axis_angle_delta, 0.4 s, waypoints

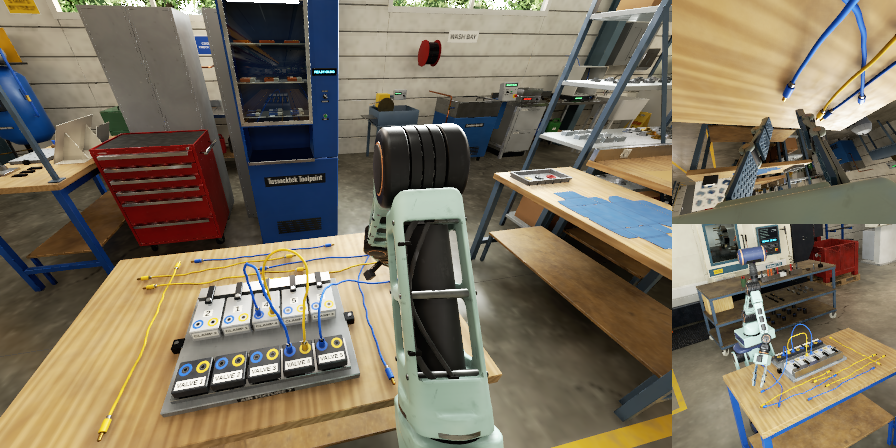R 582 -226 69, 36 -51 -78, 81 58 0, 44. Base. Head -12 33. Camera 8 117 670, 82 -17 -55, -20 -98 0

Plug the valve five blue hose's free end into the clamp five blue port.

position: 0.5 2.6 1.8; rotation: -0.28 -0.17 -0.95 15.1
